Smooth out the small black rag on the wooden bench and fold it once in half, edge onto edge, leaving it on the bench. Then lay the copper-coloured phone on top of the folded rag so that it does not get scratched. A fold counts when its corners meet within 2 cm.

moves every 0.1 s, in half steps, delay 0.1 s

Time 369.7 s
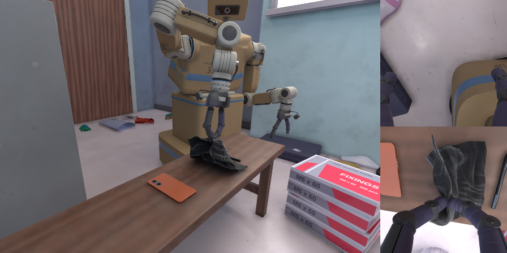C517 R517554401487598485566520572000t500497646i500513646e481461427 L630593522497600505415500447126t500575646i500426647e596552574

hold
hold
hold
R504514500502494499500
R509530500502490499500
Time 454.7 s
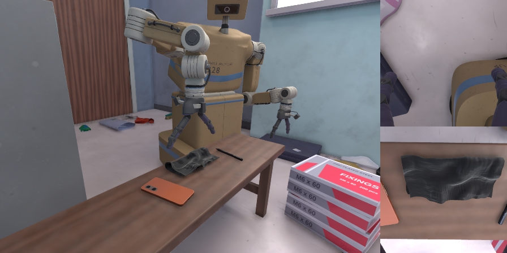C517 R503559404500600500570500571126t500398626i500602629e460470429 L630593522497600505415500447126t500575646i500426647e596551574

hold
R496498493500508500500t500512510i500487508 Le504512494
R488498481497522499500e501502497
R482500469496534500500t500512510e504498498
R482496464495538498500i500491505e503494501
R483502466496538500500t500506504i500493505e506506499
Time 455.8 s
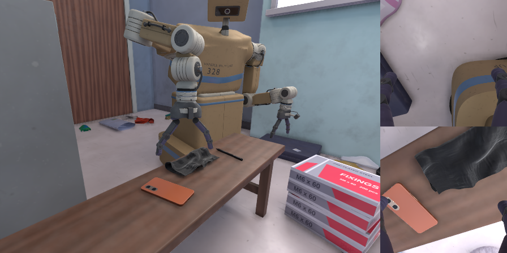C517 R496561391499600495595502531126t500419642i500580642e460472428 L630593522497600505415500447126t500575646i500426647e596553574

R483500466496540500500
R481502467493538499500i500503499
R482500464493538499500
R483500466496538500500
R483500466496538500500
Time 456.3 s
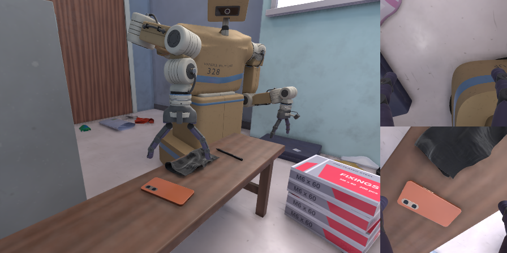C517 R491562381497600491600502497126t500417641i500583641e462474427 L630593522497600505415500447126t500575646i500426647e596553574

R483502466496540500500
R481502467494540501500
R481502467494538501500
R485508470495534498500
R488522475496528500500
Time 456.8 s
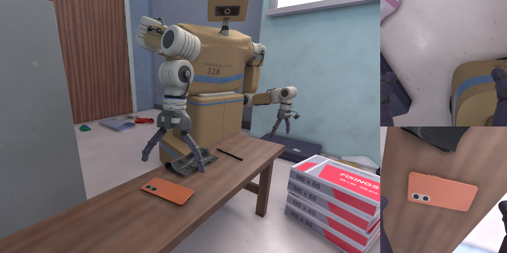C517 R487563372494599489593501462126t500417641i500583641e469477426 L630593522497600505415500447126t500575646i500426647e596553574

R491536482496520500500
R495542494
R498534501
hold
hold
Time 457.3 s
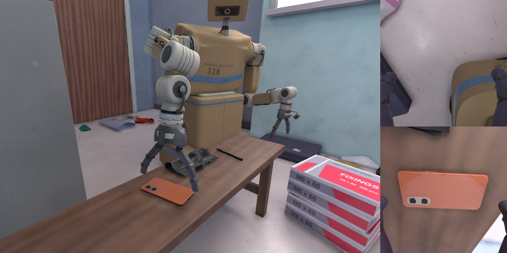C517 R484572368493599488586500449126t500417641i500583641e476484425 L630593522497600505415500447126t500575646i500426647e596553574

hold
R499496503
hold
hold
R498506505
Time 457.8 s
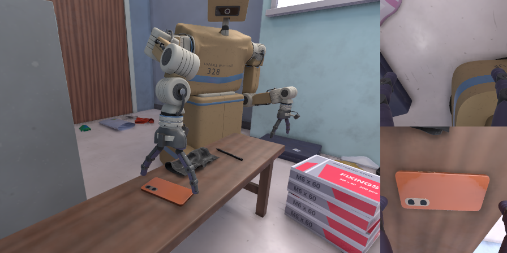C517 R484573367493599488586500449126t500417641i500583641e476485425 L630593522497600505415500447126t500575646i500426647e596553574

R496514506
R496516504
R497514504500500500500
R500512504
R500510504
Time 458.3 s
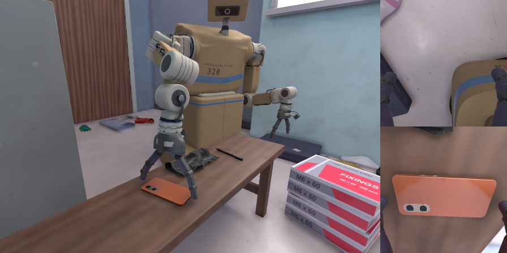C517 R484577368493599488586500449126t500417641i500583641e477487425 L630593522497600505415500447126t500575646i500426647e596553574

R499504503
hold
hold
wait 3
R501494506
hold
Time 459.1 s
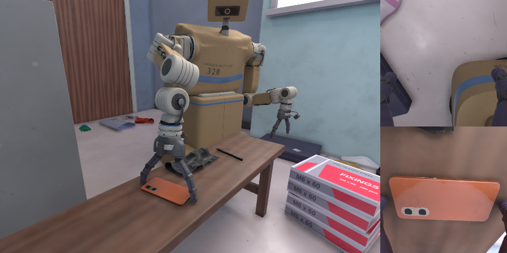C517 R484579368493599488586500449126t500417641i500583641e478489425 L630593522497600505415500447126t500575646i500426647e596553574

hold
hold
Rt500506504i500495503
hold
Rt500505503
Rt500504502i500496503
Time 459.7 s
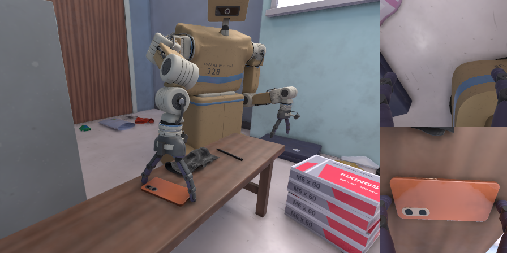C517 R484578368493599488586500449126t500421644i500579644e477488425 L630593522497600505415500447126t500575646i500426647e596553574

Ri500496503
Rt500503502i500495503
R500498504t500504502i500492502
Rt500505501i500491501
Rt500506501i500497501
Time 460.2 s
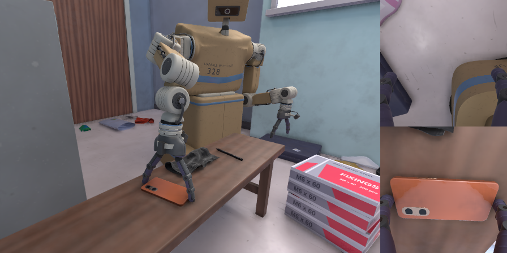C517 R484578368493599488586500449126t500423645i500575646e477488425 L630593522497600505415500447126t500575646i500426647e596553574

Rt500503501
Rt500508503i500490504
Rt500512505i500481506
R500498504t500514505i500479506
Rt500516504i500477506
Rt500516504
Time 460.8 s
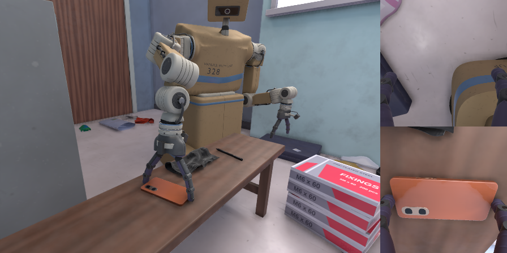C517 R484578368493599488586500449126t500426646i500574646e477488425 L630593522497600505415500447126t500575646i500426647e596553574

R499498503
hold
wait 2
R500488504
R500478504
R499468503
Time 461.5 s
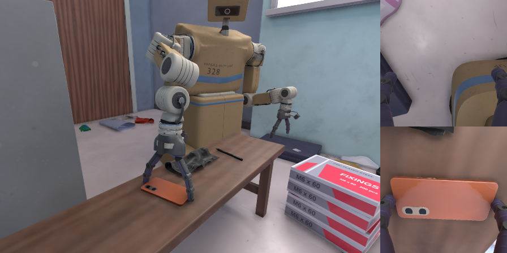C517 R484578368493599488586500449126t500426646i500574646e477488425 L630593522497600505415500447126t500575646i500426647e596553574

R500460504
R504446512500496500500
R505440520500492500500
R511452526500480500500
R514474533500470500500
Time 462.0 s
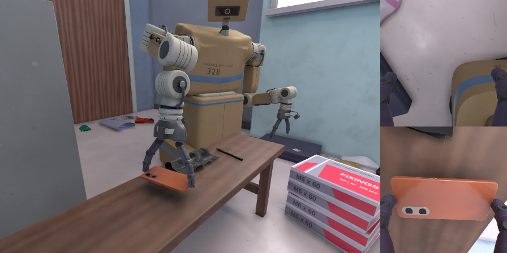C517 R484567369493599488588500452126t500426646i500574646e471481425 L630593522497600505415500447126t500575646i500426647e596553574

R515488539501462502500
R517492543502460499500
R518496545502462499500
R518498545500462500500
R519496542500462500500
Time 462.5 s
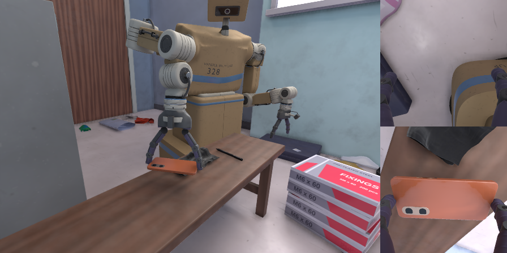C517 R489565380497599486599500484126t500426646i500574646e458477428 L630593522497600505415500447126t500575646i500426647e596553574

R519494542502462499500
R518494540502462499500e487492504
R517496543500460500500
R517496543500460500500
R517496543502462499500
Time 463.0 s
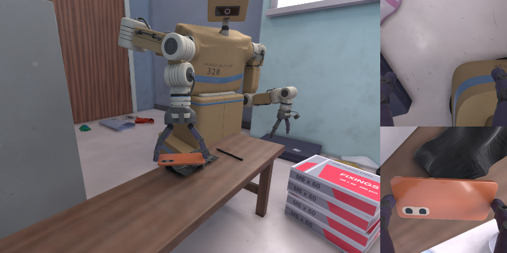C517 R493565389502599486599500515126t500426646i500574646e453476430 L630593522497600505415500447126t500575646i500426647e596553574

R519496542502462499500
R519496542500462500500
R517496543500462500500
R517496543500462500500
R519496542502462499500
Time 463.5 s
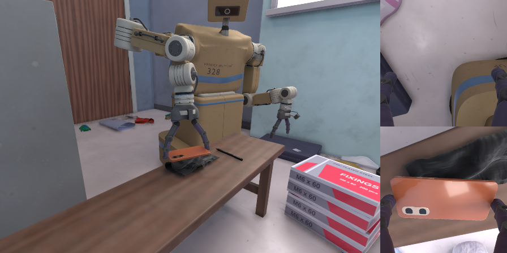C517 R498565400506599488588500548126t500426646i500574646e449476432 L630593522497600505415500447126t500575646i500426647e596553574

R518498540502462499500
R515510535500466500500
R512524530500474500500
R506534517500486500500e513510494
R502534508
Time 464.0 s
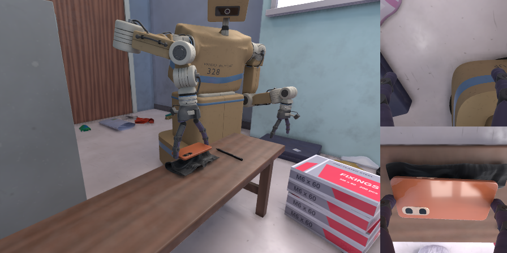C517 R502568409510599490569500572126t500426646i500574646e448477432 L630593522497600505415500447126t500575646i500426647e596553574

R498520501500500500500
hold
R501496502
hold
hold
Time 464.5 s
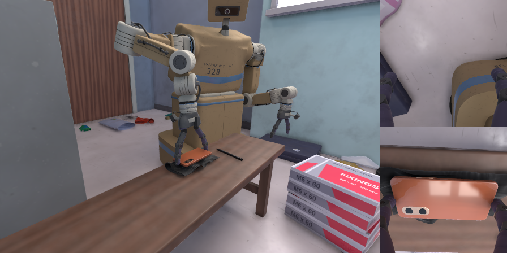C517 R502573410510599491568500573126t500426646i500574646e450479431 L630593522497600505415500447126t500575646i500426647e596553574

hold
R502496499
R501496497
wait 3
R501498502
R501502502
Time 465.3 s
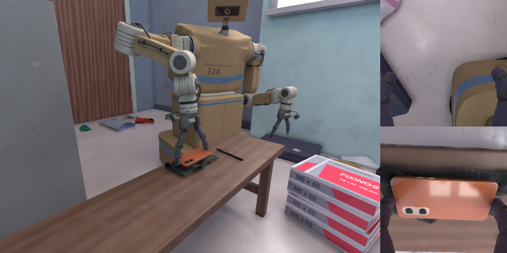C517 R502573409510599491568500573126t500426646i500574646e450479431 L630593522497600505415500447126t500575646i500426647e596553574

R501506502
R501508502
R499508503
R498508501
R500508500
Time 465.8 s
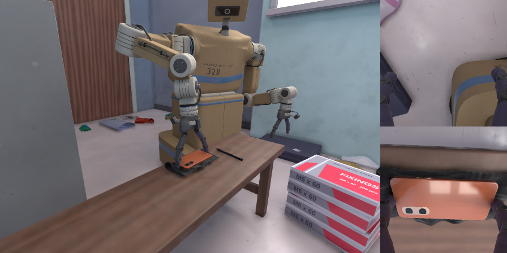C517 R502575409510599491568500573126t500426646i500574646e450480431 L630593522497600505415500447126t500575646i500426647e596553574

R500508500
R498508501
R501496502
hold
hold
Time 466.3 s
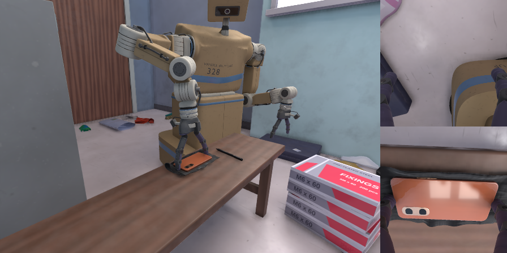C517 R502577409510599491568500573126t500426646i500574646e451481431 L630593522497600505415500447126t500575646i500426647e596553574

R498496501
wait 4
R499494503
hold
hold
hold
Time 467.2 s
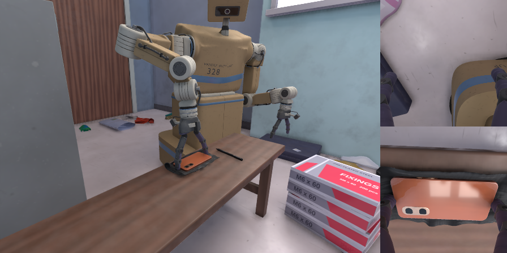C517 R502577409510599491568500573126t500426646i500574646e451481431 L630593522497600505415500447126t500575646i500426647e596553574

Rt500513503i500480505
Rt500503501i500493502
Rt500492496i500506496
Rt500490495i500511494
R500496500t500489494i500512494
Rt500494497i500507496
Rt500498499
hold
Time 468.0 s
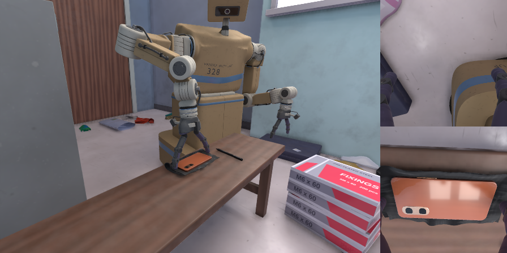C517 R502577409510599491568500573126t500414639i500585640e451481431 L630593522497600505415500447126t500575646i500426647e596553574

hold
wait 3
R501492502
R501484502
R501470502
R501456502
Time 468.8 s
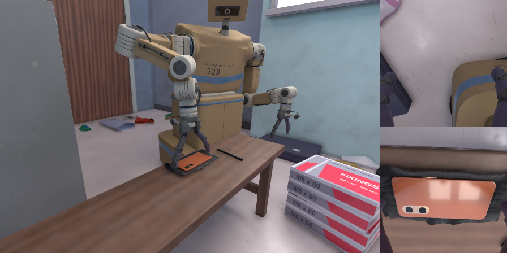C517 R502575409510599491568500573126t500414640i500585640e450480431 L630593522497600505415500447126t500575646i500426647e596553574

R501440502
R499428503
R499422503
R499422503e496464504
R501432502e501460506
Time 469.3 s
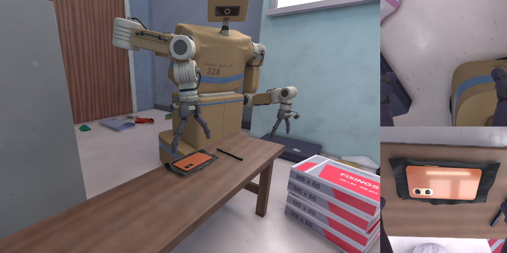C517 R502559409510599491568500573126t500414640i500585640e447473433 L630593522497600505415500447126t500575646i500426647e596553574

R501444502e504458503
R501464502e507474501
R501480502e506488499
hold
hold
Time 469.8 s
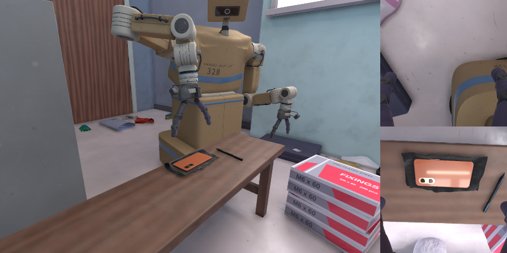C517 R502549409510599491568500573126t500414640i500585640e447467434 L630593522497600505415500447126t500575646i500426647e596553574

hold
hold
hold
hold
hold
